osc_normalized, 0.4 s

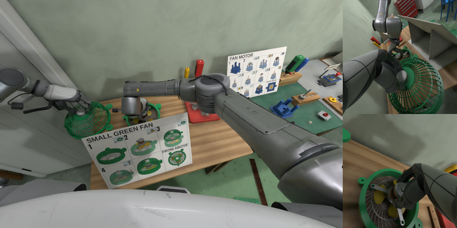R 566 224 73, 0 0 -100, 100 0 0, 51, tips 13 16 134, 26 81 135, 6 85 136, -12 79 131. L 452 454 225, 1 0 -100, -35 94 0, 29, tips 15 -27 134, 24 -73 135, 6 -71 135, -11 -66 131. Base. Head 5 56. Camera 127 11 731, 56 4 -83, 8 -100 0

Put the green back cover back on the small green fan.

[0.021, -0.028, 0.292, 0.013, -0.012, -0.029, -0.22, 0.002, -0.007, 0.000, -0.006, 0.023, 0.000, 0.000, 0.016, -0.006, 0.000, 0.044, 0.001, 0.025, -0.060, 0.002, -0.002, 0.002, -0.014, 0.74, 0.000, 0.000, 0.000, 0.000, 0.000, 0.000, 0.000, 0.000, 0.000, 0.000, 0.000, 0.000, 0.000, 0.000, 0.000, 0.000, 0.000]
